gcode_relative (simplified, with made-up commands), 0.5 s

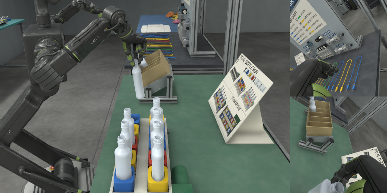R 379 -406 320, 11 -3 -99, 70 71 6, 15, tips 15 31 124, 25 62 126, 7 61 125, -10 43 56, -22 42 51. L 373 413 337, 30 10 -95, -89 -32 -31, 96, tips 15 12 123, 21 -106 124, 4 -106 125, -13 -107 122, -28 -104 102. Base. Camera 158 -1523 654, 21 90 -39, 97 -23 -2

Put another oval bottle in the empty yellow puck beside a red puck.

T1 G91 G1 X-40.1 Y-107.7 Z-25.9 A1.2 B4.8 C0.1 S0.2
T1 M100 (thumb) 1.6 4.8 -2.2
T1 M100 (index) -0.4 -2.2 -1.0
T1 M100 (middle) -0.7 -2.5 -1.0
T2 G91 G1 X-0.3 Y-0.3 Z0.2
